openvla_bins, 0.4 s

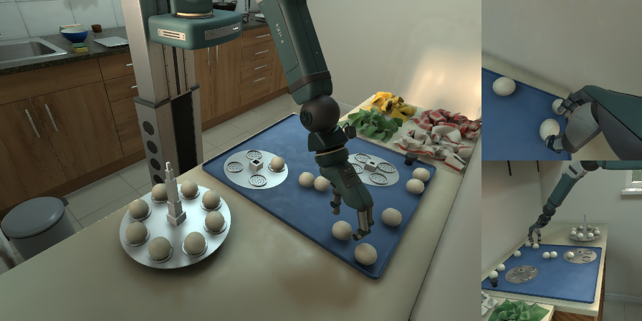R 228 129 581, 6 78 62, 40 55 -73, 49, tips 15 15 124, 21 79 126, 4 78 125. Base. Camera 494, 3 -81 -59

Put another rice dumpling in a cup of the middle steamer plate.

127 143 139 128 128 128 99 128 133 128 128 124 128 128 124 128 128 128 128
